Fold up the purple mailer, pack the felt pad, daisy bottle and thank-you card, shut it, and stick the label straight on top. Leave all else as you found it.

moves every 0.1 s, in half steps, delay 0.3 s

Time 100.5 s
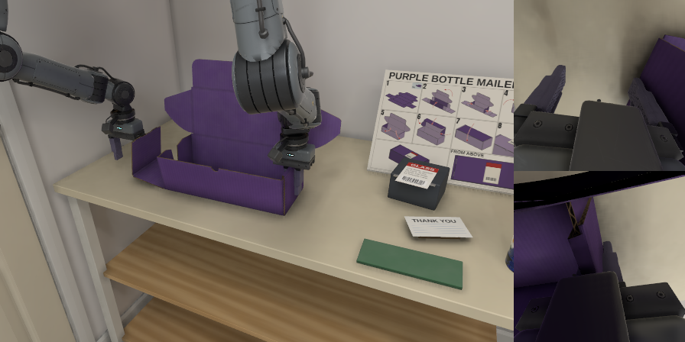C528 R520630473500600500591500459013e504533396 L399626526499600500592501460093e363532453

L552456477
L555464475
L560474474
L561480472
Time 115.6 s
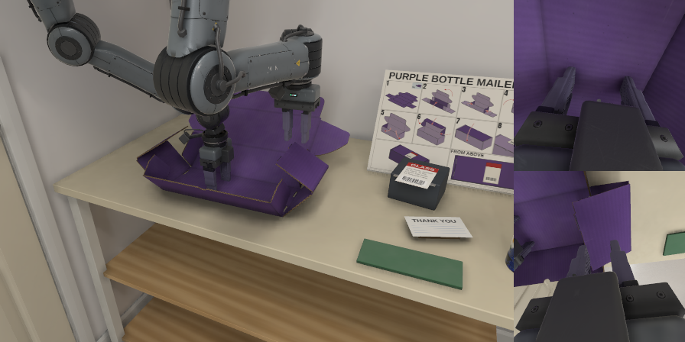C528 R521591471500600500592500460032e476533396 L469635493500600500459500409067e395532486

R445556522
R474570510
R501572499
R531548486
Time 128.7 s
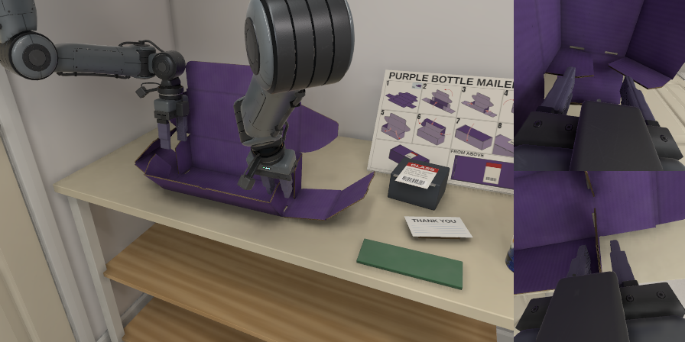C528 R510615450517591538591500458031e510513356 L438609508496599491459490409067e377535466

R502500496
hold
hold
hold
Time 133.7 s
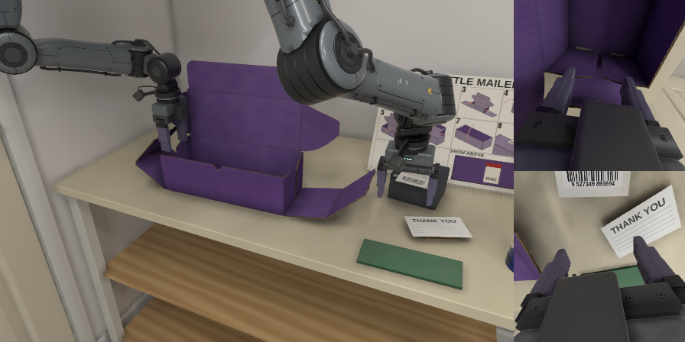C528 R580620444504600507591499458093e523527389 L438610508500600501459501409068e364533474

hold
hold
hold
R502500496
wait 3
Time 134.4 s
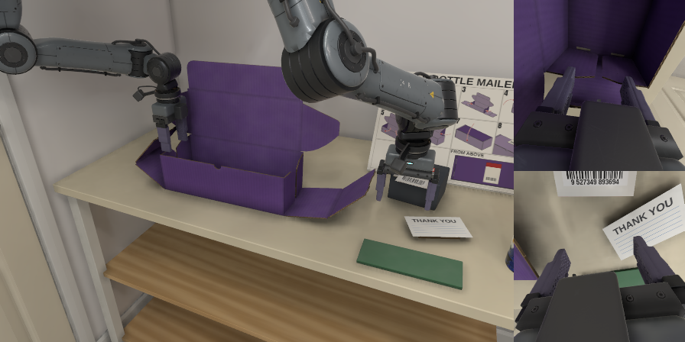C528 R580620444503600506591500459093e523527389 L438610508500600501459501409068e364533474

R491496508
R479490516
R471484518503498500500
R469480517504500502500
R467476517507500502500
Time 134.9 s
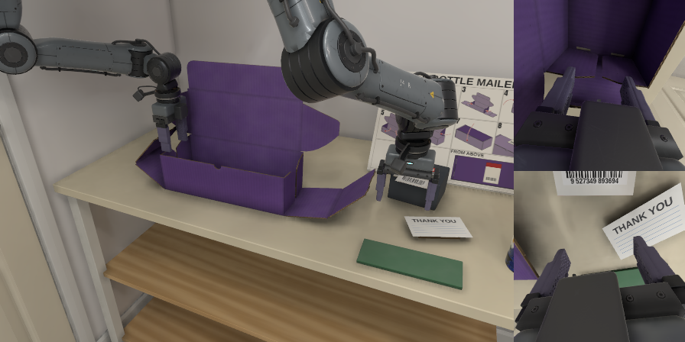C528 R578620445503600506591500459093e521527389 L438610508500600501459501409068e364533474

R464476516508500503500
R458478516510500505500
R454480520511500506500
R449488524515500508500
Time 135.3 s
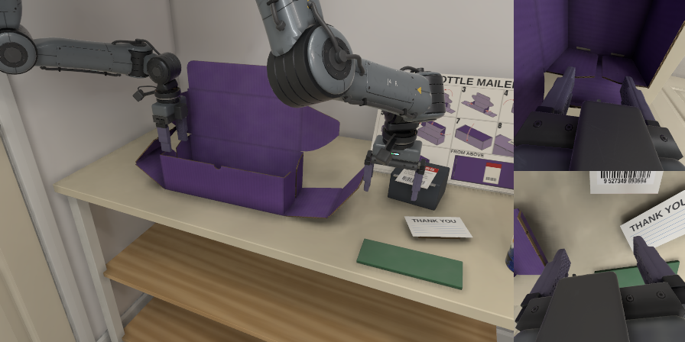C528 R571615449502599511591503459093e515529387 L438610508500600501459501409068e364533474

R446492524516502509500
R443492524518502514500
R442490528520502517500
R440494526520502520500
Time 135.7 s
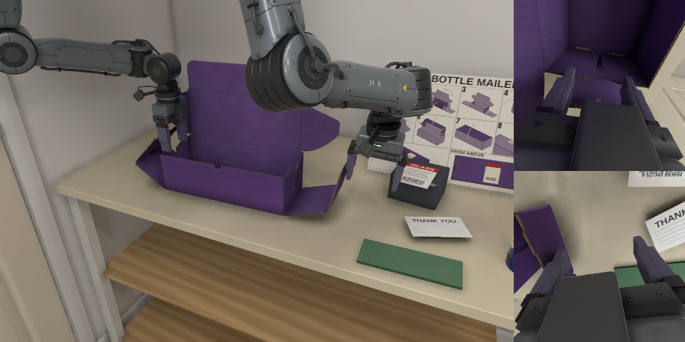C528 R560611454497598520591511460093e507530386 L438610508500600501459501409068e364533474

R440500526519502521500
R442504525515502519500
R442506525512500519500
R443508524509500516500
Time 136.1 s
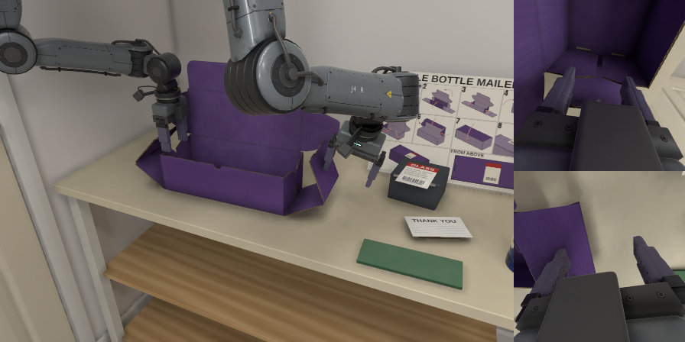C528 R547609460485593535587529461093e501532388 L438610508500600501459501409068e364533474

R451508523505500512500
R469506514503500506500
hold
R500500497
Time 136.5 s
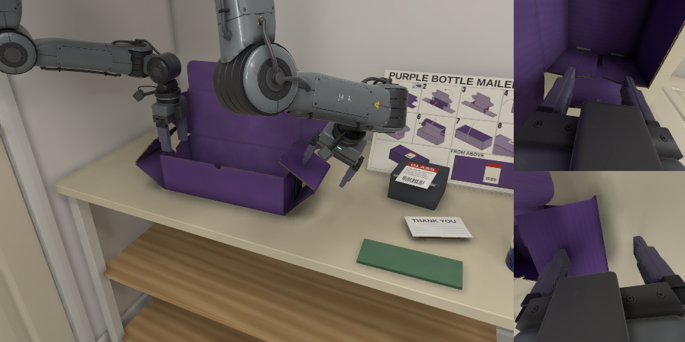C528 R534611465473587542582543463093e497533390 L438610508500600501459501409068e364533474

hold
hold
R483496508
R464494516e467502505 L497516494
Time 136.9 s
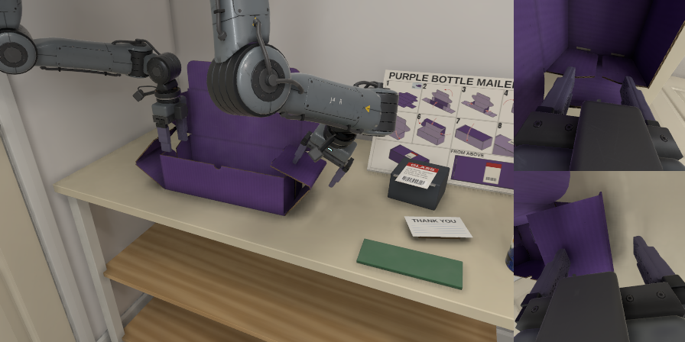C528 R531611467472586543582545464093e496533390 L438610508500600501459501409068e364533474

R458492519499500499500e459502505
R459490518499500496500
R461488516496500493500
R461488516495500491500 L496516493
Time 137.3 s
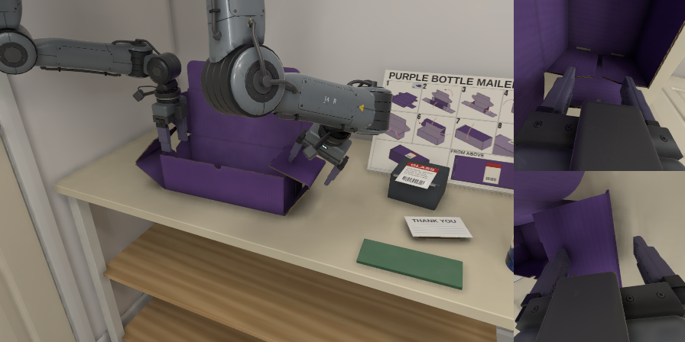C528 R526610469472586543582545464093e491533391 L438610508500600501459501409068e364533474

R461490516495500488500
R461496516495500488500
R471510513494500487500
R484524506494500484488 L496516493
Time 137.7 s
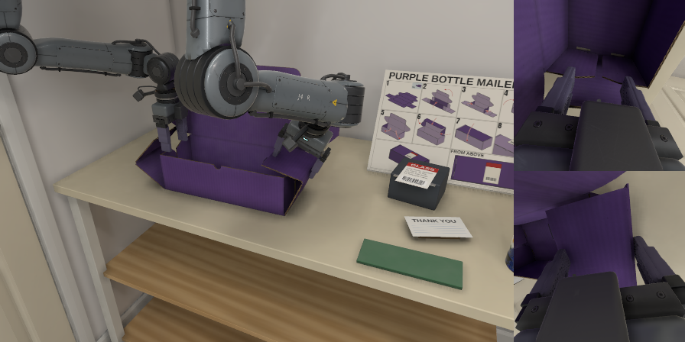C528 R518608473477589540584539462094e481532389 L438610508500600501459501409068e364533474

R496530498495500486500
R505532493495500491483
R509538492495498497500
R509544495494498500492
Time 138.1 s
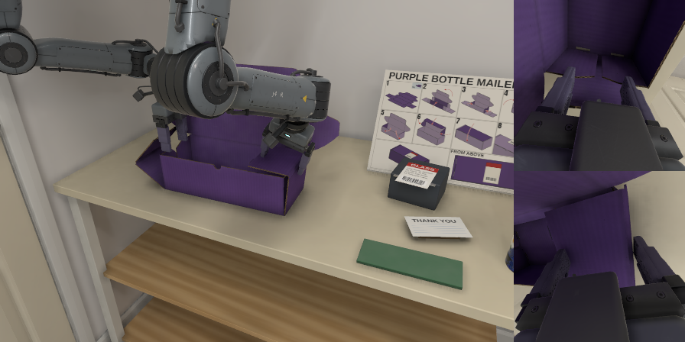C528 R512610475487592536588528461094e478530385 L438610508500600501459501409068e364533473

R512542492491498502500
R513536491490498504485
R518530490488498505500
R522524488487498504479
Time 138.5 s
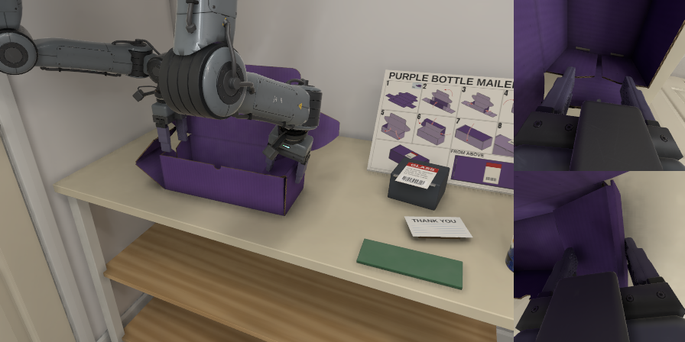C528 R514619474489594532589524461069e483531387 L438610508500600501459501409068e364533473

R517518492481496493500
R512514492474496483486
R510514493470498481500
R512514492470500481500
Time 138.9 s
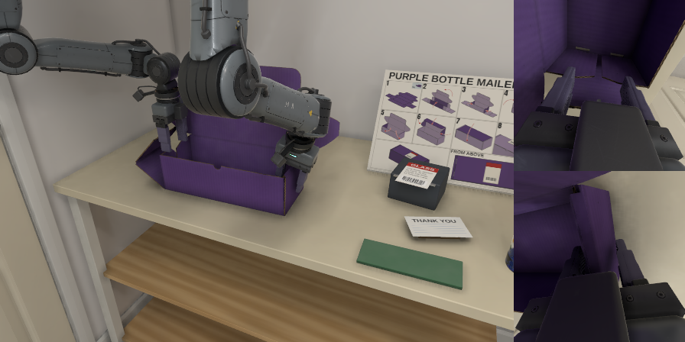C528 R518625473486597522589522460034e489533392 L438610508500600501459501409068e364533473

R509508495481500488500
R503502495
hold
hold
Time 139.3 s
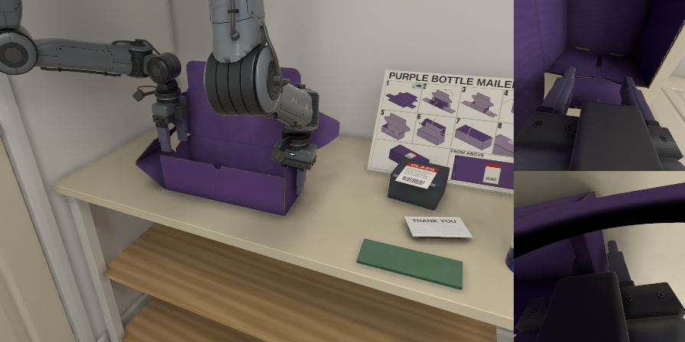C528 R520628472500600501591501459026e497534394 L438610508500600501459501409068e364533473

R500500497500500500497
hold
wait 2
R500500497500500500497
hold
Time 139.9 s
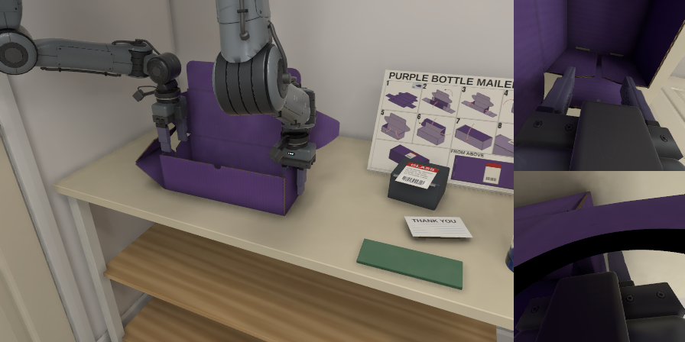C528 R520628472500600500591500459024e497534394 L438610508500600501459501409068e364533473

R500500497500500500497
hold
R502500496499500499497
hold
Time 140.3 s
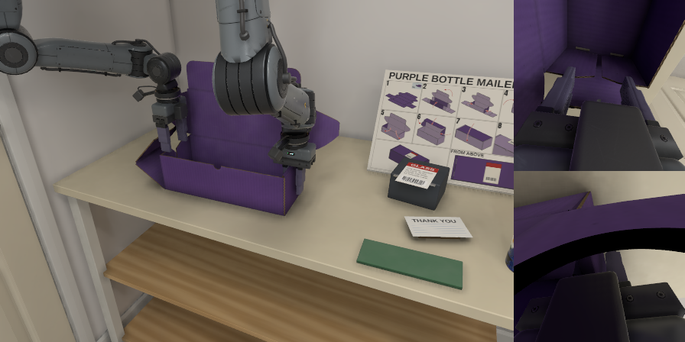C528 R520628472500600500591500459018e497534394 L438610508500600501459501409068e364533473

R504500496500500500497
hold
R504500496500500500497
hold
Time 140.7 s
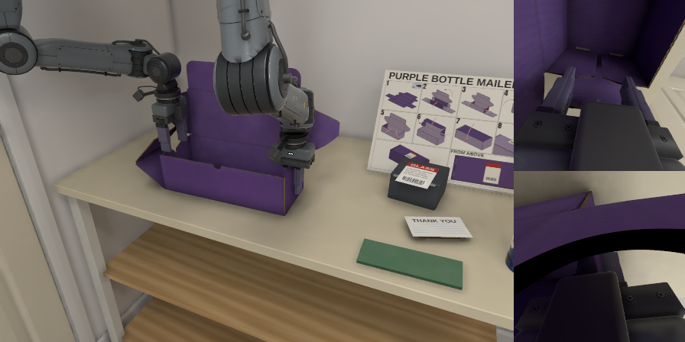C528 R519628472500600500591500459013e497534394 L438610508500600501459501409068e364533473

R504504496
R504514496
R503520495
R503524495500500500508
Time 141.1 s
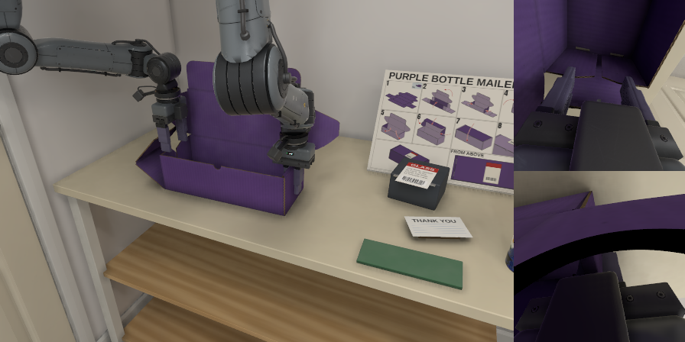C528 R519628472500600500591500460013e497533394 L438610508500600501459501409068e364533473

R503524495
R503526495
R503526495
hold
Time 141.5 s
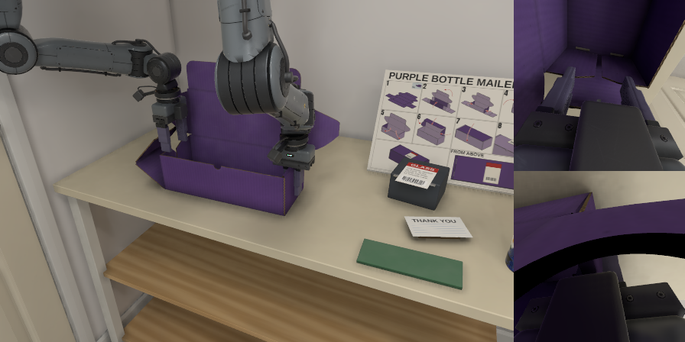C528 R520630472500600500591500459014e498533395 L438610508500600501459501409068e364533473

hold
hold
R502522493
hold
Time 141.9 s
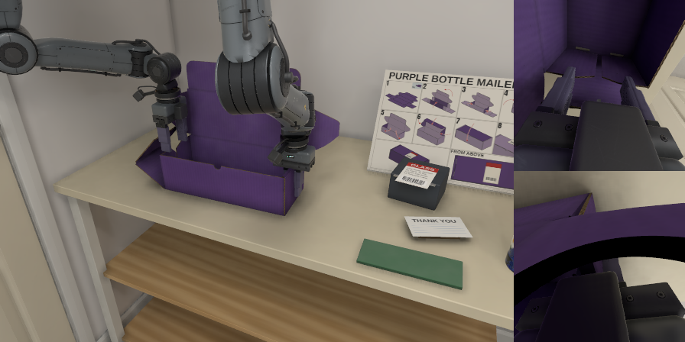C528 R520630472500600501591500460014e498534395 L438610508500600501459501409067e364533473

hold
R502526493
R502528493
hold
R502528493497500500510
R502528493497500500507
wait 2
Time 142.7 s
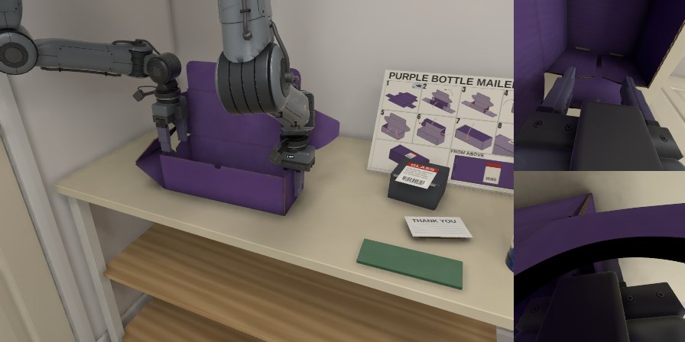C528 R520630472500600501591500460014e498534395 L438610508500600501459501409067e364533473

hold
R502528493
hold
hold
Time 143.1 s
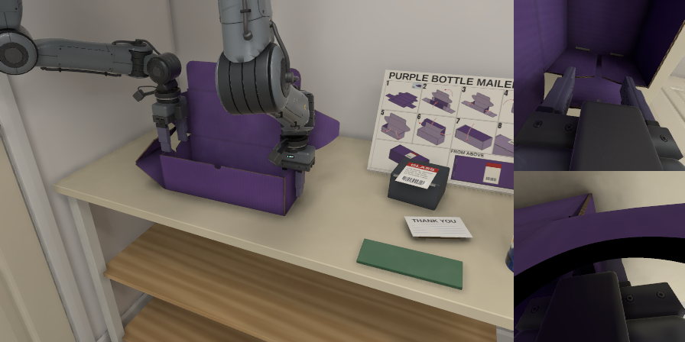C528 R520630472501600501591500460021e498534395 L438610508500600501459501409067e364533473

hold
R502518493499500501503
R502506493
R502496493
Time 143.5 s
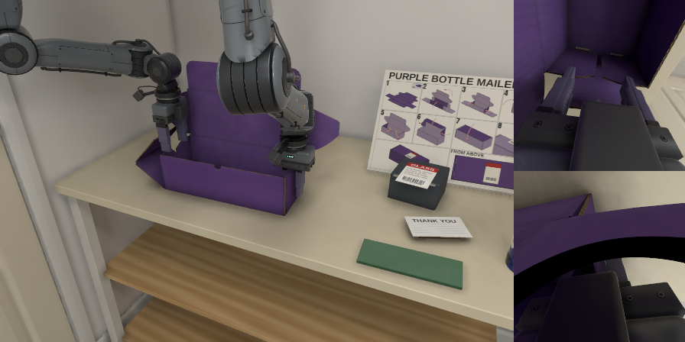C528 R520630472501600501591499460021e498534395 L438610508500600501459501409067e364533473

R502490493
R500490497 L497516494
hold
R499500499
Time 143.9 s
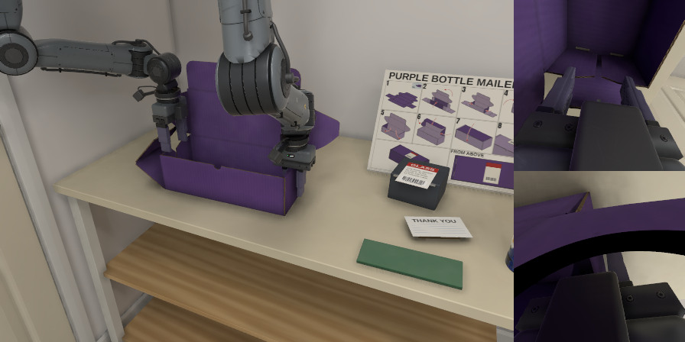C528 R520629472501600500591499460024e498534394 L438610508500600501459501409067e364533473

hold
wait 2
R500510497500500500497
R500516497
R500516497
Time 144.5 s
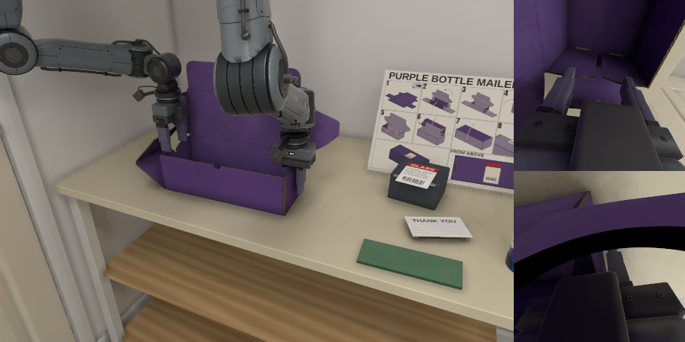C528 R520628472501600500592499460024e497533394 L438610508500600501459501409067e364533473

R500512500
R501516499499500501497
R501520499 L497510494
R501520499499500501497 L499478493
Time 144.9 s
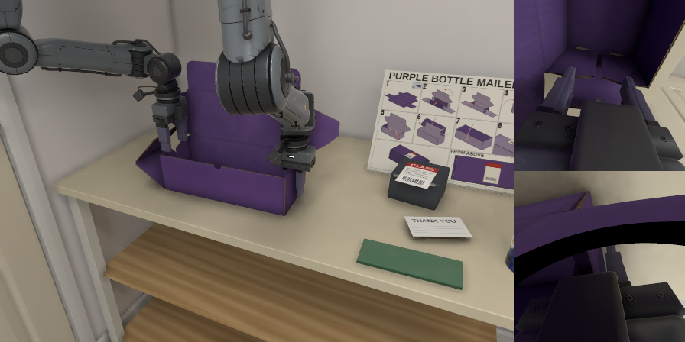C528 R520630472501600501591499460021e498533394 L438610508500600501459501409067e364533473

L500442494499500499526
R503518497497500500497 L500426500500496497500
L494434500500490497500
L492458500499480493500
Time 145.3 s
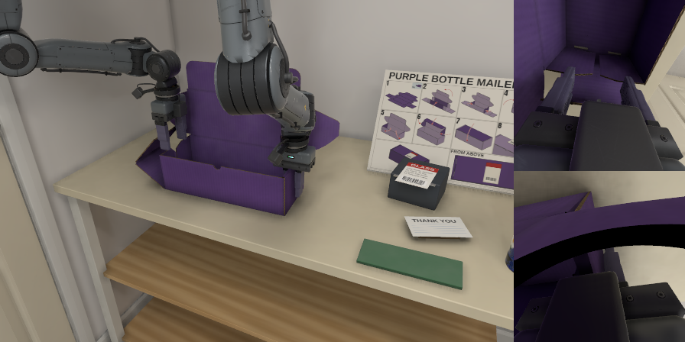C528 R520630472500600501592500460016e498534395 L438604507501600500459500409068e368534466

R503518497497502500500 L493482501501470489500
L491492502501466486500
L492492500499466484500
L492492500501466483500
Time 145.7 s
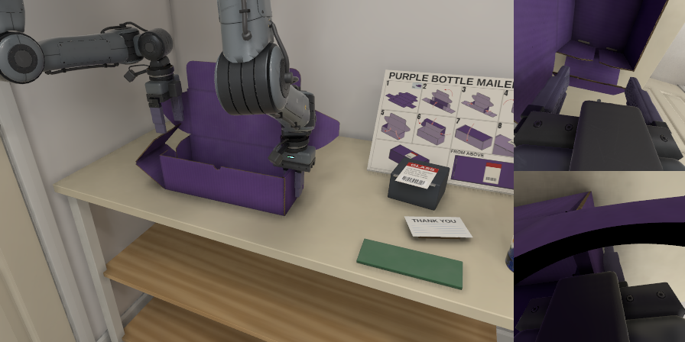C528 R520630472500600501592501460016e498534395 L437594507507600500473502404094e374534451

L490492501502466485500
L490494501499468484500
L492494500499468484500
L490494501501466486500
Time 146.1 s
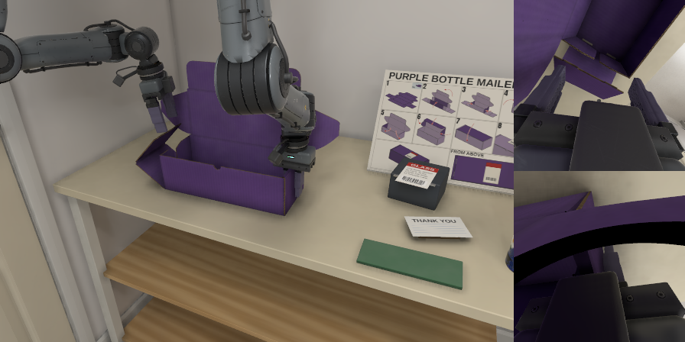C528 R520630472500600501592501460015e498534395 L435592507518598504499504400093e363531449

L489496502501466483500
L490498504501466483500
L488498505501466486500
L488500505499468484500
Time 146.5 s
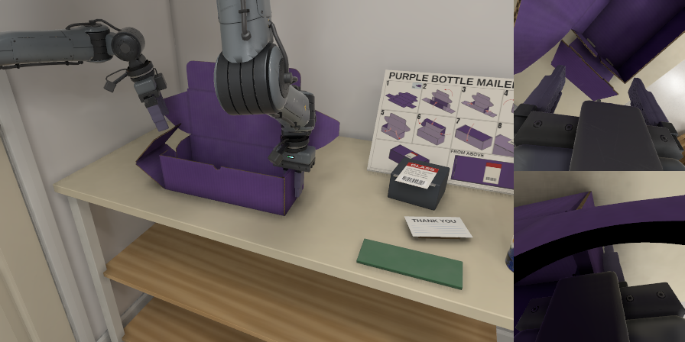C528 R520630472500600501592501460016e498534395 L433591507528596510526503403093e352527446

L488500505499468484500
L484504506495468486500
L480510507488468487500
L478514509484470488500
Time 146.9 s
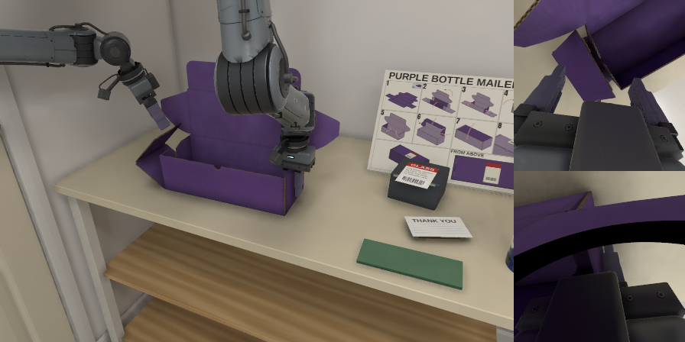C528 R520630472500600501592500460015e498534395 L430591508535592518550498413093e345523441

L477518510482472489500e521504487
L477522513482470489500e519506497
L475526514482470489500e520508498
L475526514481470488500
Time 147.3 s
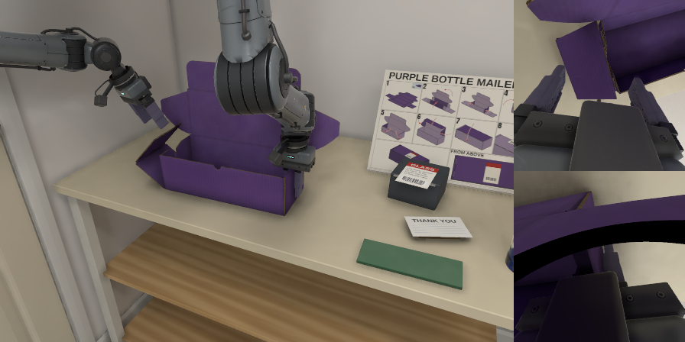C528 R520630472500600501592500460015e498534395 L425594510540590517568483428093e349523435

L476526516481470488500
L476526516482472489500
L477524513484474491500
L485514508489484494500
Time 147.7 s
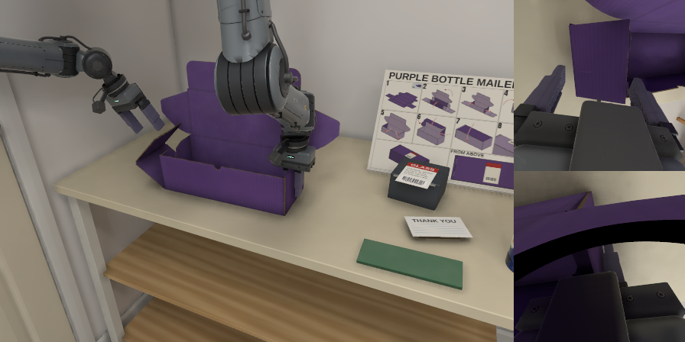C528 R520630472500600501592500460015e498534395 L420600513545588514580467450093e354524435

hold
hold
hold
hold
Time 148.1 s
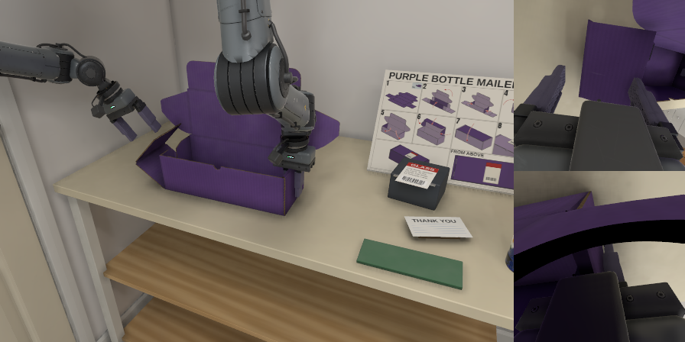C528 R520630472500600501592500460015e498534395 L417603514548587512583459463093e356526437

hold
hold
L500498503
hold
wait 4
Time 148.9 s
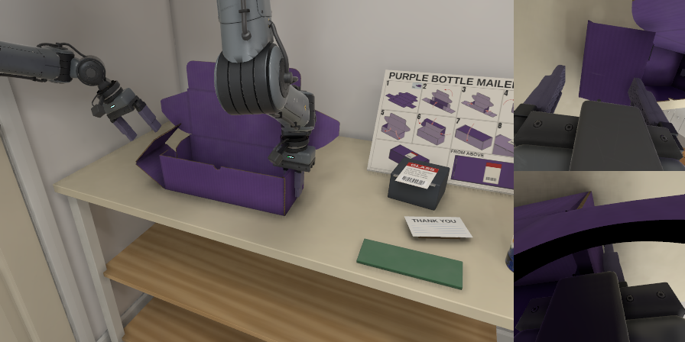C528 R520630472500600501592500460015e498534395 L417603515548587512583459463093e355526437

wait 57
L501516504
L504532510
L508536512
L514530506499498499500
L529520493499498496500
L545508484497500494500
